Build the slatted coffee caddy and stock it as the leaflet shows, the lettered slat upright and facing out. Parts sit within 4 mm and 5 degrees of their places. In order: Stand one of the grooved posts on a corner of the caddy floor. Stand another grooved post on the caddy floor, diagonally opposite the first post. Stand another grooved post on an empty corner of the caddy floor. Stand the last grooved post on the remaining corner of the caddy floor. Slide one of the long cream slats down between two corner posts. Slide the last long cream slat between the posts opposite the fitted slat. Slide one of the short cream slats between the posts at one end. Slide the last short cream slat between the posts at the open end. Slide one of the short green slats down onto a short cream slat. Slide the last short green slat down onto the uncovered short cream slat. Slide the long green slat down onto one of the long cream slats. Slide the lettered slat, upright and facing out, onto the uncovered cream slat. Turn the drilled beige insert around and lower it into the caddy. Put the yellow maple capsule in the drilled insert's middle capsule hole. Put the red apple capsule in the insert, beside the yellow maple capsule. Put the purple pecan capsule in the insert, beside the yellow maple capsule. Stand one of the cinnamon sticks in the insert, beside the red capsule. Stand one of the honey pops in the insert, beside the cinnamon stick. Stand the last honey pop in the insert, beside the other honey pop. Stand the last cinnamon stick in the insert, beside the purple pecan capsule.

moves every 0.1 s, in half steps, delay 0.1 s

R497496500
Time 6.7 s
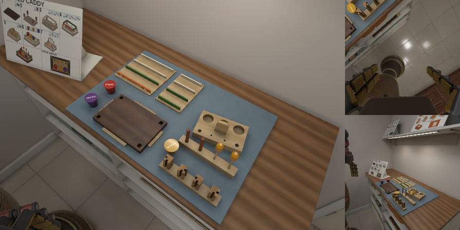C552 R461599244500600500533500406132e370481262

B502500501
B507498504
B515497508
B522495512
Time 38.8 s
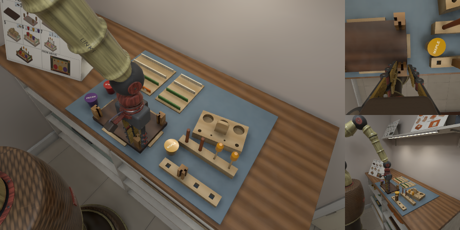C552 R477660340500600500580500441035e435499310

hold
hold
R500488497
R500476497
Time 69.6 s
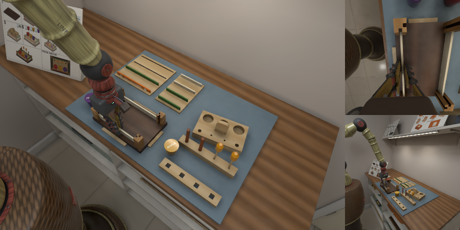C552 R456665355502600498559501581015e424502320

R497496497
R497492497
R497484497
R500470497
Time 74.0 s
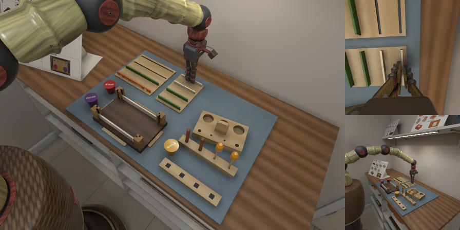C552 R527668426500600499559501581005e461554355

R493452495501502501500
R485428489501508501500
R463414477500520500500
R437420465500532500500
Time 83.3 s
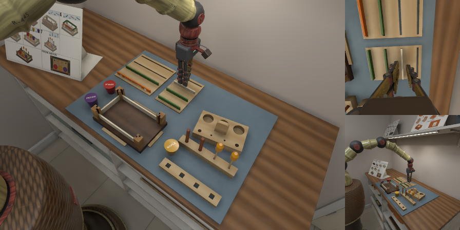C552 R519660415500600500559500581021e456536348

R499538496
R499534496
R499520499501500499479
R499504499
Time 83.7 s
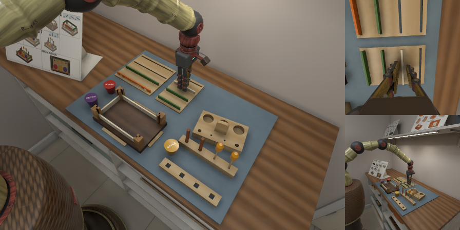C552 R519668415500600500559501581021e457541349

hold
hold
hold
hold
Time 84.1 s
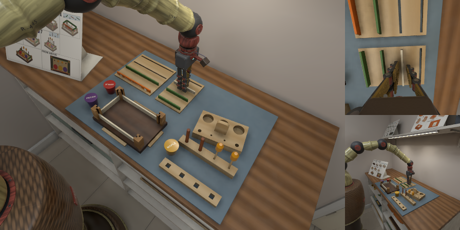C552 R519668415500600500559500581021e457541350

hold
hold
hold
hold
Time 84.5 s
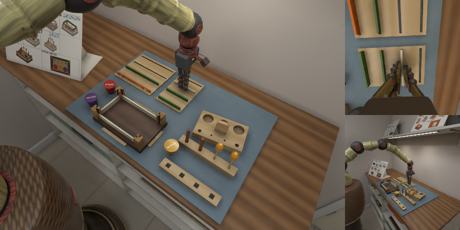C552 R519669415500600500559500581006e457541350

hold
hold
hold
R499488496
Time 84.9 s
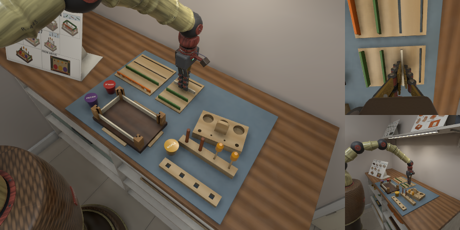C552 R519669415500600500559500581005e457541350

R499478496
R498454494500502500500
R495434488500506500500
R487420474500516500500
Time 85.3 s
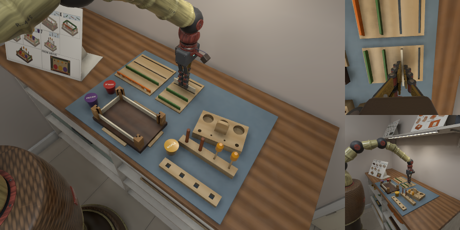C552 R519662414500600500560500580005e456538348

R478422458500528503500
R469440442500542503500
R463464428499550501500
R458486420499556501500
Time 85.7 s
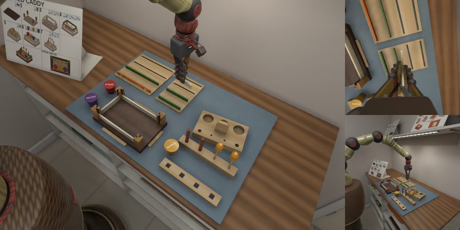C552 R513649405500600501578499563005e451524341

R458492420499558501500
R458496417499558501500
R458496417499558501500
R458496417499558501500
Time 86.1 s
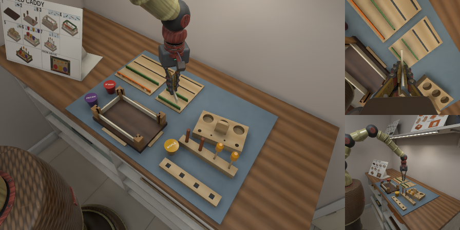C552 R504647387500600501597499525005e445513331

R457496418499558501500
R457498418499558501500
R460498418499556501500
R458496420499556501500
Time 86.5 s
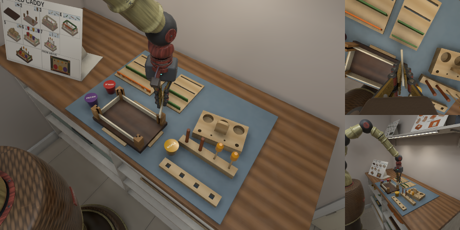C552 R495648370500600500598500481005e439504321

R461496423499554501500
R466496434499544501500
R475498450499534501500
R485500468499522501500
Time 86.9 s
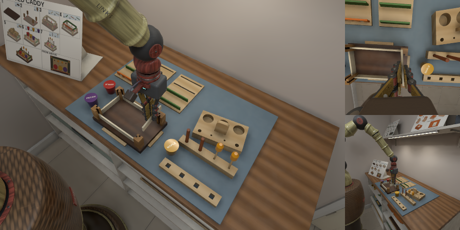C552 R487647355500600500585500447005e433499312

R492500485500510500500
R498498494500504500500
R499500496
hold
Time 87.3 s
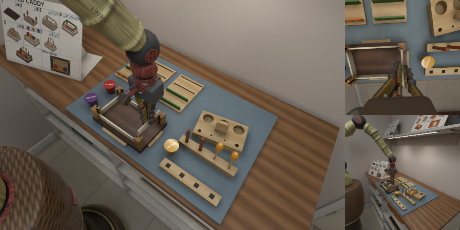C552 R486648352500600500580500441005e432498311

hold
hold
R499504499
R500510500
R500512500
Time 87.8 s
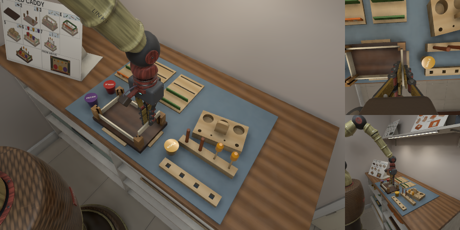C552 R486649352499600500580500441005e433498311

R500508497
R499508496
R499508496
R499506499
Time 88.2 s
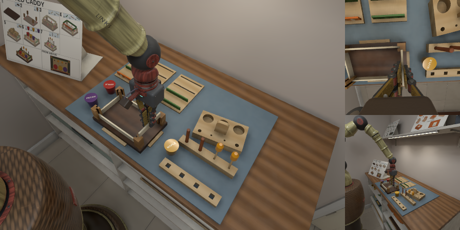C552 R486652352499600500580500441005e434500312

hold
hold
hold
R499506496
R499518496
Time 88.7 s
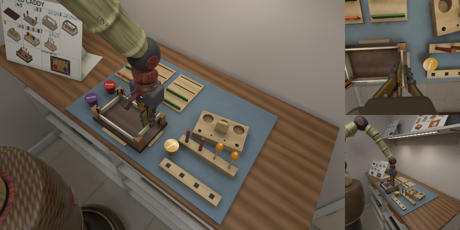C552 R486653353500600500580500441005e435500313

R500536497
R501544499
R500540497
R497524497501498499500
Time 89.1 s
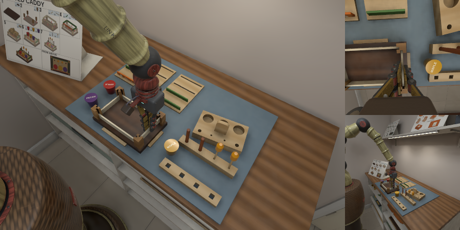C552 R486660353499600499580500441005e439505316

R497510497
hold
hold
hold
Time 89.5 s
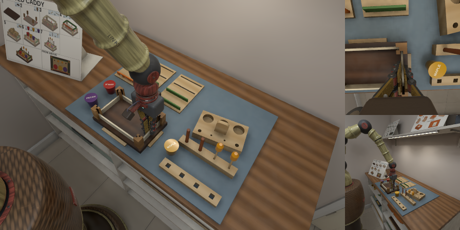C552 R486664352500600500581500441005e440506317

R500498497500500500512
hold
hold
hold
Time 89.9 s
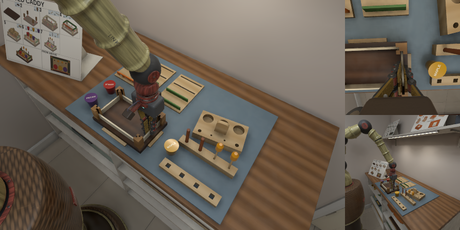C552 R486664353500600499581500441005e440507317

hold
hold
R499492499
R499484499
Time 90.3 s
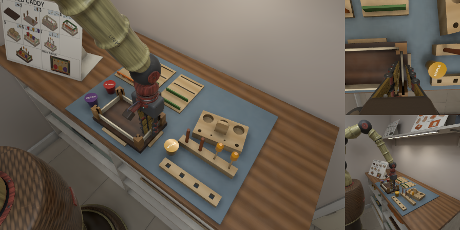C552 R486664352500600499581500441018e440507317

R500464497
R500440497
R501434501500496500500
R504442510500488500500
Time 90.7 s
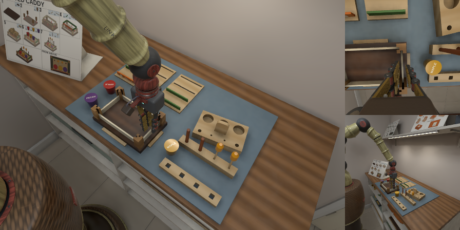C552 R486657353500600500581500441018e437503314

R513462526500474500500
R521482545500460500500
R528496555499450501500
R530498561500444500500
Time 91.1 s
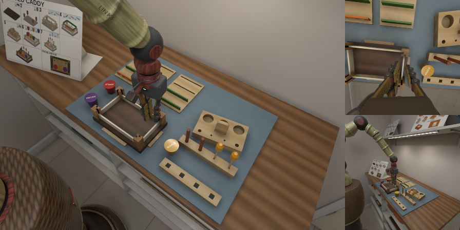C552 R489649359500600500590500457018e435500314

R530498564501440501503
R530496564503440500500
R530496564501440499500
R530496564501440499500
